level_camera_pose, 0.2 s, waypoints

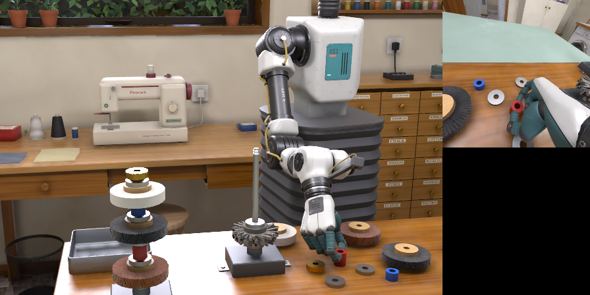R 254 536 1123, 38 91 -15, -37 0 -93, 11, tips 18 29 106, 17 64 108, 6 45 62, -10 43 56, -22 42 51. Base. Camera 551, 0 25 97, 100 0 0
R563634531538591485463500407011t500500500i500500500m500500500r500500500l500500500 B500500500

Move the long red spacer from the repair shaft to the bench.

R564634531538591485463500407011t499499500i500501500l501500500
